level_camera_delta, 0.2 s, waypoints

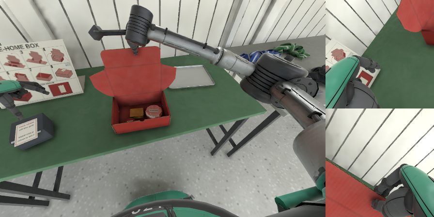R -104 238 495, -9 91 41, -19 -42 89, 0, tips 15 38 125, 24 53 126, 6 53 125, -10 40 65, -21 39 59. L -491 369 325, 6 99 15, -30 16 -94, 96, tips 15 13 123, 24 -105 124, 6 -106 125, -10 -40 66, -21 -39 60. Base. Head -11 46. Camera 560, 1 77 64, 100 -2 0

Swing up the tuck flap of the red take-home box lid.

R500500500500500500500t502524490i497487494m500490495r500500497l501500497 L500500500t500499501i500500500m500500500r500500500l500500500 B500500500
